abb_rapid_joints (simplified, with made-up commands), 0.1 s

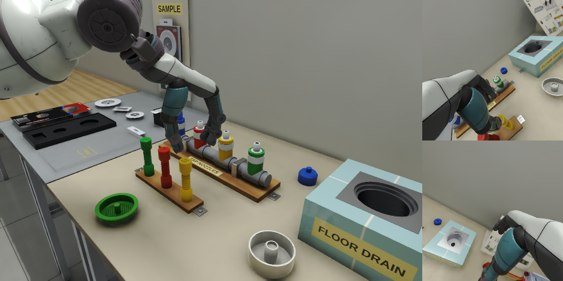R joints 153 31 -78 105 83 -98 72, 693 0 356, 0 0 -100, 100 0 0, 119, tips 21 -14 152, 30 130 154, 6 130 155. L joints 16 89 41 128 81 -75 36, 593 417 149, 0 0 -100, -100 7 0, 48, tips 22 -24 153, 34 -92 155, 9 -93 155. Torso joints 277. Base. Camera 311 22 379, 57 69 -43, 77 -64 0
T_ROB_R: MoveAbsJ [152.6,31.0,-78.3,104.8,82.7,-98.2,72.4], v10, fine, tool0;
T_ROB_R: g_MoveTo 119.0;
T_ROB_R: Set_thumb [21.3,-13.6,151.9];
T_ROB_R: Set_index [30.0,129.6,153.6];
T_ROB_R: Set_middle [5.7,130.2,154.5];
T_ROB_L: MoveAbsJ [15.7,89.5,40.6,128.4,80.8,-75.3,35.8], v10, fine, tool0;
T_ROB_L: g_MoveTo 48.1;
T_ROB_L: Set_thumb [21.6,-24.0,153.2];
T_ROB_L: Set_index [33.7,-92.3,155.1];
T_ROB_L: Set_middle [9.0,-92.6,154.7];
Set_torso [277.4];
Set_base [0.0,0.0,0.0];

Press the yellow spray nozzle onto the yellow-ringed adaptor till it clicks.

T_ROB_L: MoveAbsJ [16.9,86.9,41.6,131.6,77.0,-81.8,43.2], v150, fine, tool0;
T_ROB_L: g_MoveTo 48.3;
T_ROB_L: Set_thumb [21.7,-23.8,153.2];
T_ROB_L: Set_index [33.7,-92.4,155.0];
T_ROB_L: Set_middle [9.0,-92.7,154.7];
